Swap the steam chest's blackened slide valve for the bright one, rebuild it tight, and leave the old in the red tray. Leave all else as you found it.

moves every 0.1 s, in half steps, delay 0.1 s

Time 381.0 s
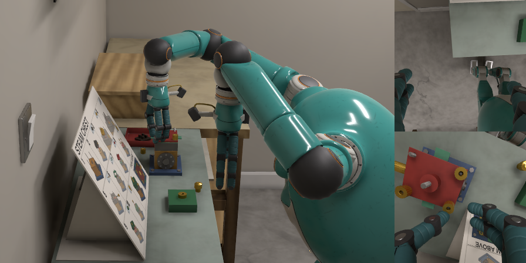C522 R479666666499600500545501411029t500474647i512518646m488521647e514618732 L521642561500600500503500600126t500575645i512426647m488426647e556618506

R532500517t500509498
R494498531t500511498
R451500548t500509498
R446504532t500502499
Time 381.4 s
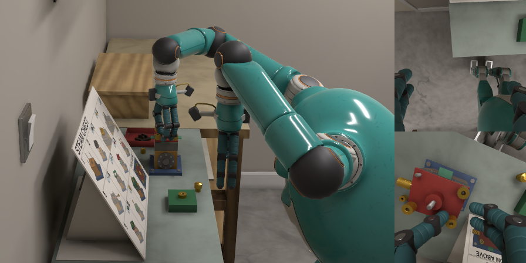C522 R483665671499600500545501411026t500478646i512520647m488521647e517618736 L521642562500600500503500600126t500575645i512426647m488426647e556618506

R465502506t500499500
R468500492t500497500
R472504485t500498501i500490498
R506504467i500487497
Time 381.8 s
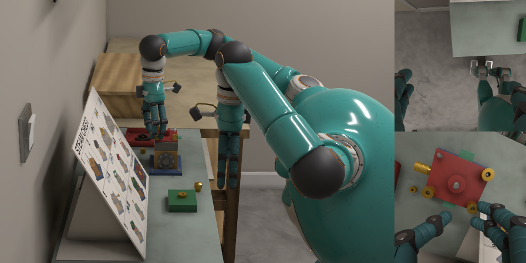C522 R475665674500600500546499411030t500479645i512531648m488521647e515620735 L521642561499600500503500600126t500575645i512426647m488426647e557618506

R546500450i500488497e494488481
R552496467i500496499e503486495
R539498496i500501501e511490513
R537502511t500504499i500503501
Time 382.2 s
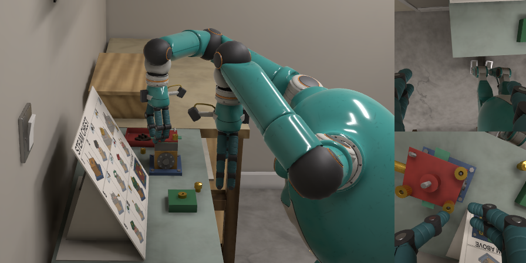C522 R479666666499600500545501411028t500474647i512518646m488521647e514618732 L521642561500600500503500600126t500575645i512426647m488426647e556618506

R533502518t500509498
R494500533t500512497
R451500548t500509497
R446502532t500502499
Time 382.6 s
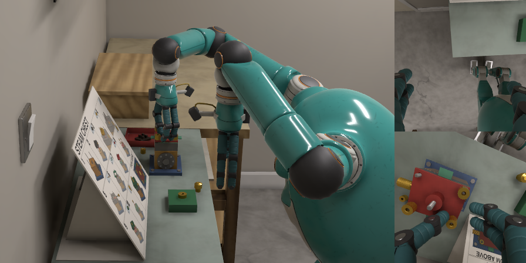C522 R483666671499600500545501411026t500478646i512521647m488521647e517618736 L521642562500600500503500600126t500575645i512426647m488426647e556618506

R463502505t500498501
R466500491
R466502484i500491498m500497499
R487502474t500499500i500487497
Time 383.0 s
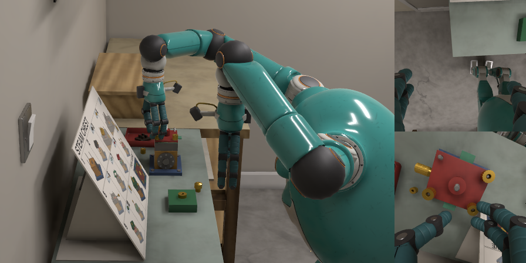C522 R475666674501600500546499411030t500479645i512531648m488522647e515620735 L521642562499600500503500600126t500575645i512426647m488426647e556618506

R516500470i500487497m500499500
R538498489i500496499m500501500
R542498511i500501501m500501500e518490526
R526500514i500503501
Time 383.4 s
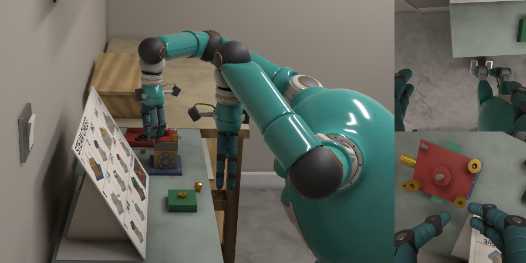C522 R476666669500600500545500411024t500478645i512518645m488521647e514619733 L521642561500600500503500600126t500575645i512426647m488426647e556618506

hold
hold
hold
R493500492
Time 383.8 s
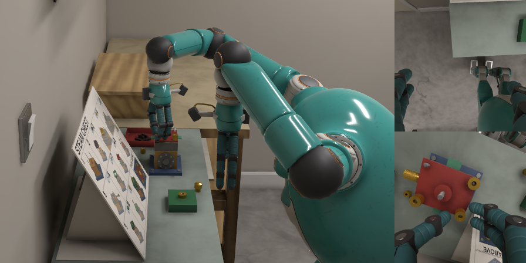C522 R480666671500600500545500411025t500478645i512520646m488521646e516618735 L521642562500600500503500600126t500575645i512426647m488426647e556618506

R486500483
R494500474
R507500470
R519500485
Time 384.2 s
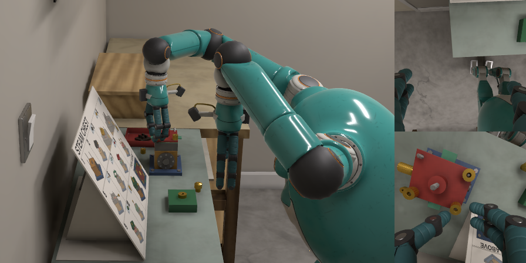C522 R478666668500600500545500411026t500478645i512521646m488521646e514619732 L521642562500600500503500600126t500575645i512426647m488426647e556618506

R528500504
R535500512t500506499
R534502516t500509498
R495500534t500512497
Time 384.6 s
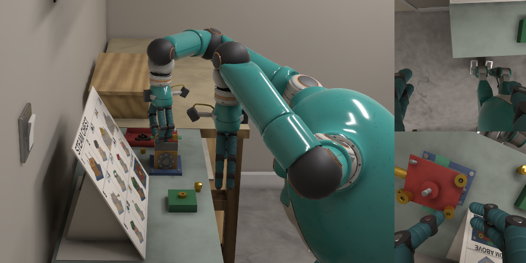C522 R482666668499600501545501411034t500469647i512521646m488521646e515618734 L520642562500600500503500600126t500575645i512426647m488426647e556618506

R453500549t500511497e510504519
R448502533t500504499
R466500504t500498501m500499500
R466500491
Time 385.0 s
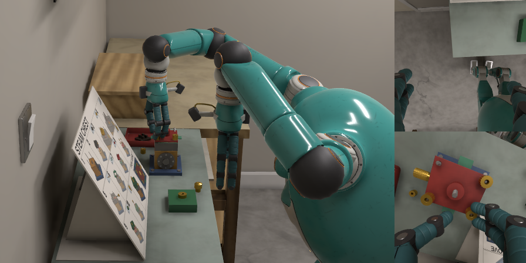C522 R477666675501600500546500411025t500482644i512525647m488524647e517619737 L521642562500600500503500600126t500575645i512426647m488426647e557618506

R462502482t500497501i500493499m500496499
R483502473i500487498m500498500
R516500470500496500500i500488497
R541498492499466502500t500499500i500496499
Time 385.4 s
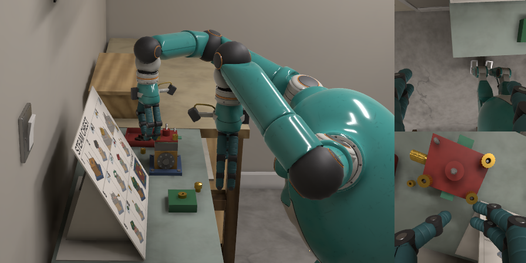C522 R472666671501600500545500411026t500479645i512523647m488521646e514620732 L520642561500600500503500600126t500575645i512426647m488426647e557618506

R546500520499432502500i500501500
R529502522500418500500e516504529
R506502510499422497500
R498500499499452497500
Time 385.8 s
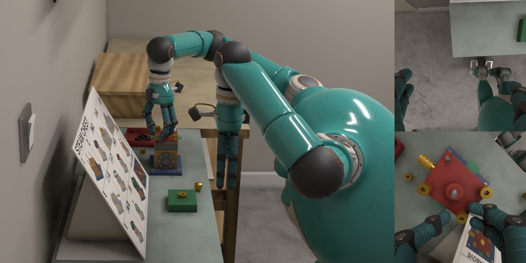C522 R480666673499600500578501437025t500478645i512520646m488521647e516620737 L521642562500600500503500600126t500575645i512426647m488426647e556618506

R498500499500482500500
hold
Ri500501500
Rt500504500i500497500m500495500
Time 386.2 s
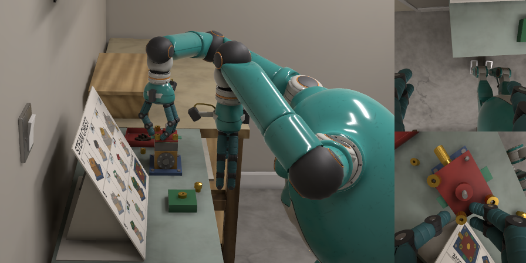C522 R480666673500600500590500456025t500478645i512520646m488521647e516621737 L521642562500600500503500600126t500575645i512426647m488426647e556618506

Rt500505500i500496500
Rm500494500
Rt500505500i500496500m500494500
Rt500505500i500496500m500494500
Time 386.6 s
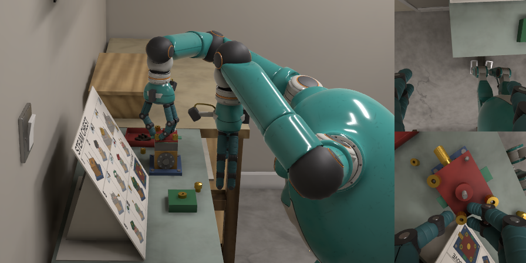C522 R480666673500600500590500456017t500482645i512517646m488516647e516621737 L521642562500600500503500600126t500575645i512426647m488426647e556618506

Rt500505500i500496500m500499499
R500500500t500504500i500496500m500500499
Rt500501500i500501500m500497499
Rt500510495i500494497m500488496
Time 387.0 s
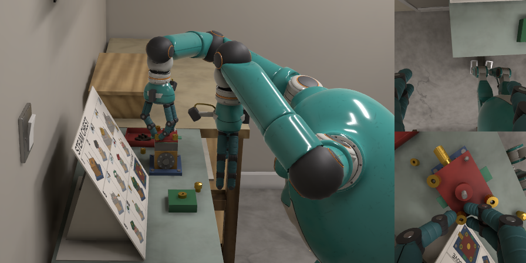C522 R480666673500600500590500456010t500487646i512512646m488515647e516621737 L521642562500600500503500600126t500575645i512426647m488426647e556618506

Rt500518490i500487494m500481492
Rt500521488i500485493m500479491
Rm500479491
R503500499500506500500t500522488i500493497m500476489
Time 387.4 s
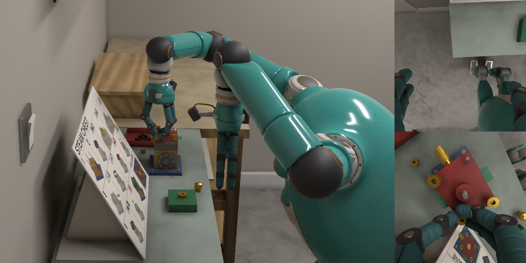C522 R480666673500600500590500456001t500489644i512501641m488514647e516621737 L520642562500600500503500600126t500575645i512426647m488426647e556618506

R503498499500538500500
R504498497500574500500
R506500497502592501500m500475489e505484498
R505500496502596501500t500520489i500498499m500475489
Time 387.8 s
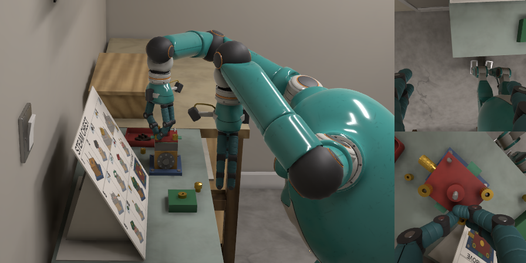C522 R480666673500600500567500426000t500490644i512498640m488514647e516621737 L520642562500600500503500600126t500575645i512426647m488426647e556618506

R503500495500594500500t500519490m500476489
R498502495500588500500t500517492i500499500e504486497
R495504497500556500500m500479491
R493504501499522502500t500512494i500498500
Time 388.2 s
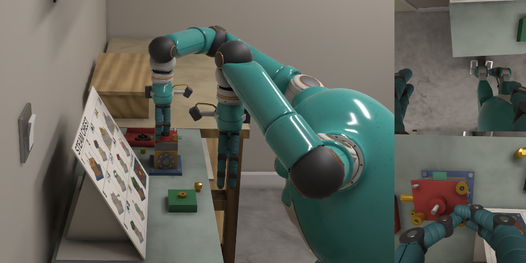C522 R482665672500600500508500400000t500495642i512500641m488514647e517617736 L521642562499600500503500600126t500575645i512426647m488426647e556618506

Rt500512494m500481492
Rt500510495i500499500m500482492
Rt500507497i500500501m500486495
Rt500502499i500499500m500495499
Rt500499500i500501500m500501500
Rt500498500i500502500m500502500
Rt500497500i500504500m500503499
Rt500496500i500505500m500504499
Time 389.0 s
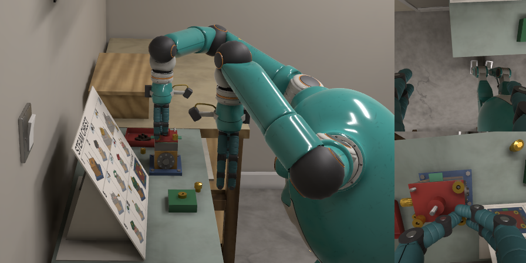C522 R482665672500600500504500400000t500493642i512501641m488516648e518616736 L521642562500600500503500600126t500575645i512426647m488426647e556618506

Rt500487502i500513503m500506499
Rt500483504i500514505
Rt500482504i500513505m500502500
Rt500493502i500508503
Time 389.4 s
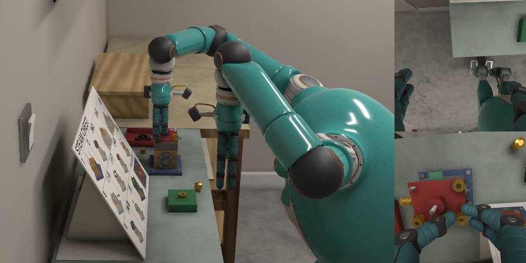C522 R481666672500600500504500400016t500483644i512512643m488521647e518617736 L521642562500600500503500600126t500575645i512426647m488426647e556618506

R500498500t500498501i500505501
R500490500
R502480501
R502476501t500501500
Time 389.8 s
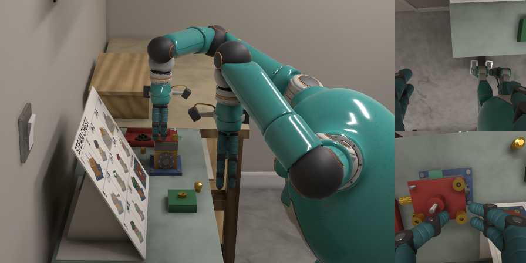C522 R481665672500600500504500400027t500477646i512520646m488521647e518617736 L521642562500600500503500600126t500575645i512426647m488426647e556618506

R500480500
R498488499
hold
hold
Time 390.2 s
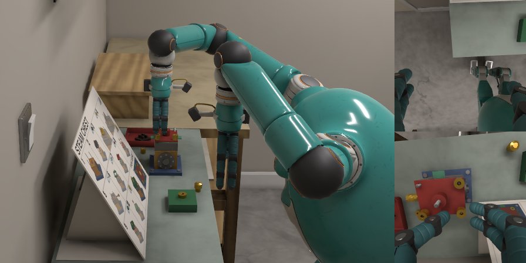C522 R481661672500600499504499400026t500477646i512521646m488521647e518615736 L521642562500600500503500600126t500575645i512426647m488426647e556618506

hold
R495492513500488500500t500503499i500499500m500497499
R492482527500476500500t500508498i500495499m500492498
R487474545500462500500t500503499i500498500m500496499
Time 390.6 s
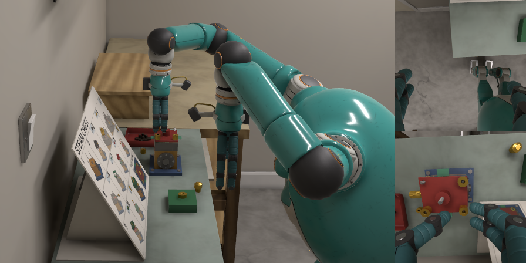C522 R480660674500600500510500401024t500479645i512520646m488520647e518615736 L521642561500600500503500600126t500575645i512426647m488426647e556618506

R481474560500446500500t500508497i500493498m500493498
R477490567500434500500t500497501i500501501m500503501e520508531
R474510568501424498500e518514530
R474524565501416498500
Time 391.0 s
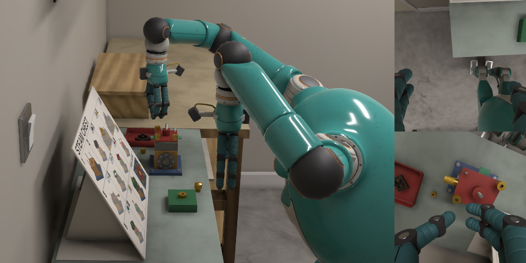C522 R476656687500600499551500414016t500483644i512517646m488516646e522616742 L521642562500600500503500600126t500575645i512426647m488426647e556618506

R472532560500410500500t500498501
R473546549500408500500
R475560539500412500500e506530519
R479568525500424500500
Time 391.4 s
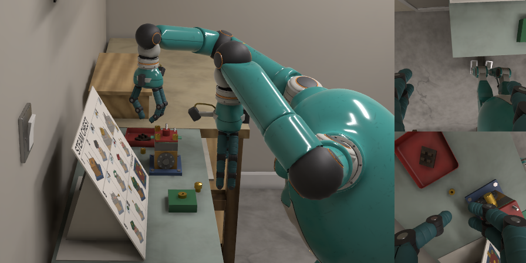C522 R470665699501600500593499464022t500480645i512519647m488519647e523623747 L521642562500600500503500600126t500575645i512426647m488426647e556618506

R482570516500438500500
R489564508499456502500
R494556503499470502500
R497546501500482500500
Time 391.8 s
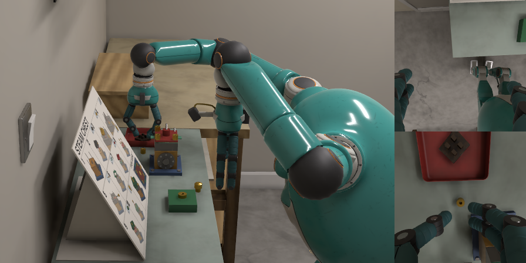C522 R467679702500600500600500505022t500480645i512519647m488519647e523630750 L520642562500600500503500600126t500575645i512426647m488426647e556618506

R498538499500488500500
R498522499
hold
hold
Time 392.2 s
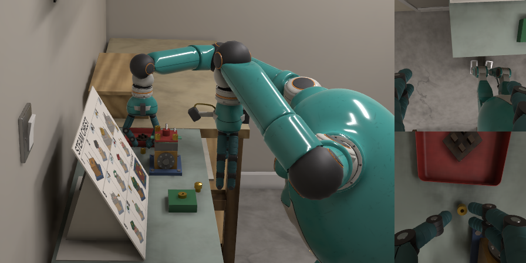C522 R466686702500600500599500513022t500480645i512519647m488519647e523633750 L521642562500600500503500600126t500575645i512426647m488426647e556618506

R500510500
R500520500
R501522498
R501516498
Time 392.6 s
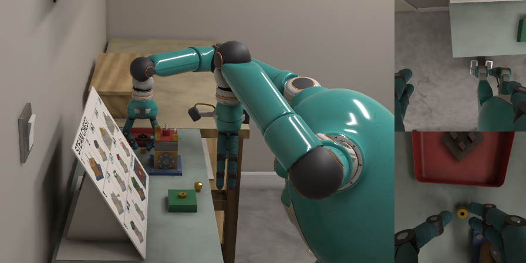C522 R466689702500600500599500513022t500480645i512519647m488519647e523634750 L521642562500600500503500600126t500575645i512426647m488426647e556618506

R500510500
Re500496500
hold
hold
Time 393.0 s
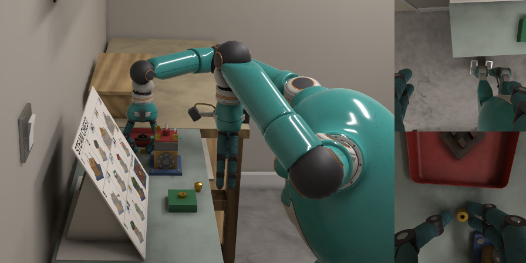C522 R466691702500600500599500513022t500480645i512519647m488519647e523635750 L521642562500600500503500600126t500575645i512426647m488426647e556618506

Rt500504500i500496500m500495500
Rt500505500i500495500
Rt500505500i500495500m500494500
Rt500505500i500494500m500494500
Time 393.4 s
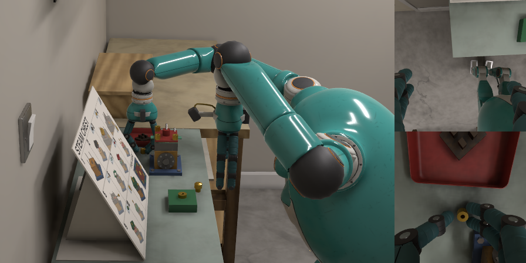C522 R466691702500600500599500513015t500483645i512515647m488515647e523635750 L521642562500600500503500600126t500575645i512426647m488426647e557618506

Rt500505500i500495500m500494500
Rt500505500i500494500m500494500
Rt500501499i500498499m500498499
Rt500504498i500496498m500496498
Rt500508496i500494497m500494497
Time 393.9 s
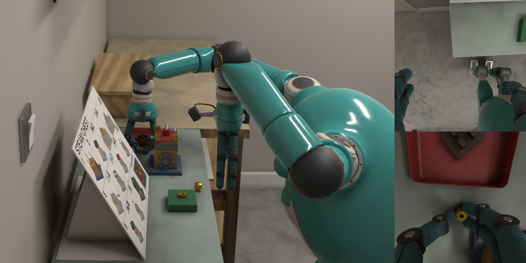C522 R466690702500600500599500513007t500486646i512511647m488511647e523635750 L521642562500600500503500600126t500575645i512426647m488426647e557618506

Rt500509496i500494497m500494497
hold
Rt500509497i500494498m500494498
R500498500
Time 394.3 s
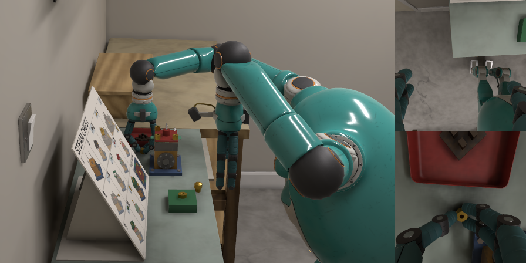C522 R466691702500600500599500513005t500488645i512511646m488510646e523635750 L521642562500600500503500600126t500575645i512426647m488426647e557618506

R504484502500498500500t500508497
R508466502500496500500
R518448505500492500500
R525432509500490500500
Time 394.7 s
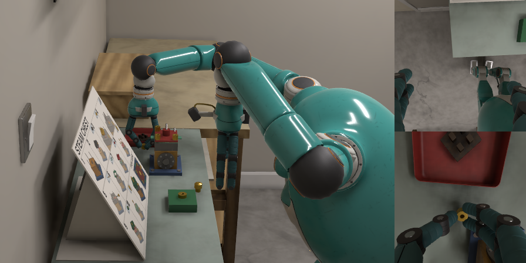C522 R467686702500600500599500515005t500488645i512511647m488510647e523633751 L521642562500600500503500600126t500575645i512426647m488426647e557618506

R533430506500486500500
R540434497500484500500e520466509
R550440479501480498500
R557444463501476498500
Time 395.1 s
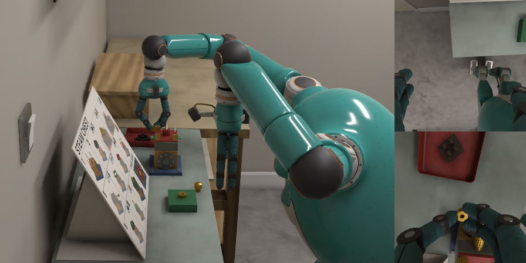C522 R475671703499600500597501526005t500488645i512511647m488510647e528627754 L521642562500600500503500600126t500575645i512426647m488426647e556618506

R557450449500478500500
R551458444500480500500
R539472449499486497500i500493497m500493497
R526486460499490497500
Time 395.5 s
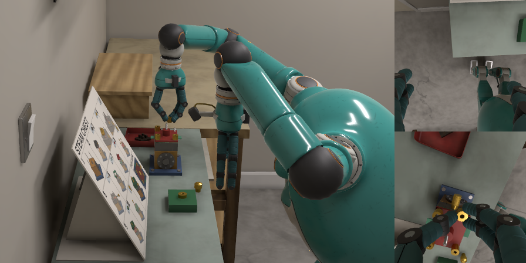C522 R487661691499600500591501542005t500488645i512511647m488510647e528622752 L521642562500600500503500600126t500575645i512426647m488426647e556618506

R514500478
R506510489
R502510496
hold
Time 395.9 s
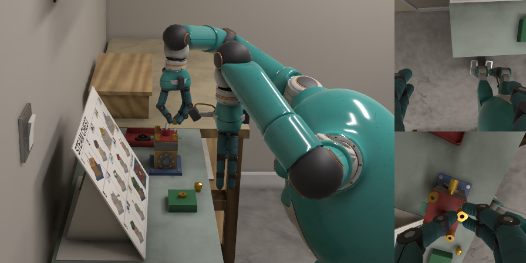C522 R490661687500600500590500544005t500488645i512511646m488510647e526621750 L521642562500600500503500600126t500575645i512426647m488426647e556618506

hold
hold
R498510504499500497500
R498520508500500496500
R499518506
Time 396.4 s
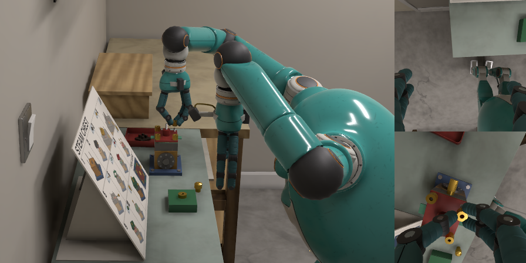C522 R490663687501600500590499544005t500488645i512511646m488510647e526622750 L521642562500600500503500600126t500575645i512426647m488426647e556618506

R499512502
hold
hold
hold
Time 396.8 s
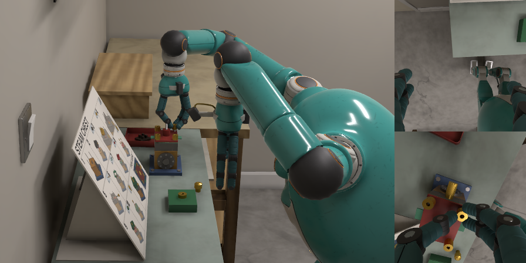C522 R490665688502600500590498544005t500488645i512511646m488510647e526624750 L521642562500600500503500600126t500575645i512426647m488426647e556618506

R500504500
R500506500500508500500e504494502
R499504502500546500500e507490504
R499500502500586500500
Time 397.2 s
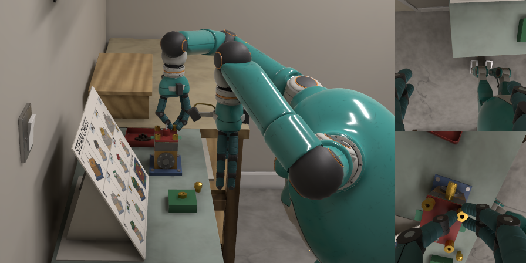C522 R490666688502600500593498538005t500488645i512510646m488510647e526623751 L521642562500600500503500600126t500575645i512426647m488426647e556618506

R501500503500604500500
R501500503500608500500e512488507
R501500503500610500500
R501500503500610500500
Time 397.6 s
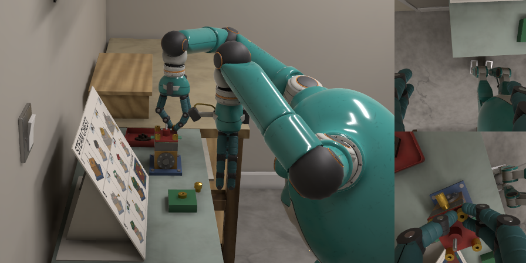C522 R490666688501600498592498462005t500488645i512510646m488510647e528621752 L521642562500600500503500600126t500575645i512426647m488426647e556618506

R501500503500610500500e512486504
R501500503500602500500
R501500503500562500500
R499500502500522500500
